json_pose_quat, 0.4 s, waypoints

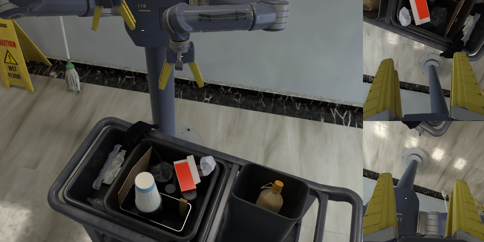R 334 -148 1345, 0 0 -100, 0 -100 0, 110. L 568 92 1261, 20 2 -98, 4 -100 -1, 107. Camera 1398 59 2085, -63 3 -78, 4 100 0
{"right": {"position": [0.334, -0.148, 1.345], "rotation": [0.000, -1.000, 0.001, 0.000], "gripper": 0.110}, "left": {"position": [0.568, 0.092, 1.261], "rotation": [0.006, -0.995, -0.017, -0.101], "gripper": 0.107}}

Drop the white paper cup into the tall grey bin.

{"right": {"rotation": [0.001, -1.000, 0.001, 0.000]}, "left": {"position": [0.669, 0.038, 1.219], "rotation": [0.009, -0.984, -0.028, -0.175], "gripper": 0.103}}
